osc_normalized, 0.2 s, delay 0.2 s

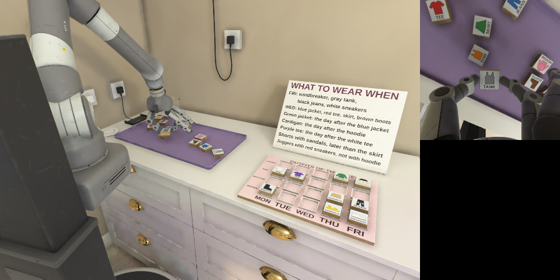R 559 -2 76, 20 0 -98, 16 -99 3, 41, tips 0 -34 176, 30 119 162, 0 30 178, -30 116 164. Base. Camera -382 -500 533, 85 26 -45, 27 -96 -4

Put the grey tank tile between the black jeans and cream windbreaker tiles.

[-0.100, -0.332, 0.001, 0.007, -0.009, -0.043, 0.66, 0.000, 0.000, 0.000, 0.000, 0.000, 0.000, 0.000, 0.000, 0.000, 0.000, 0.000, 0.000, 0.000, 0.000, 0.000]
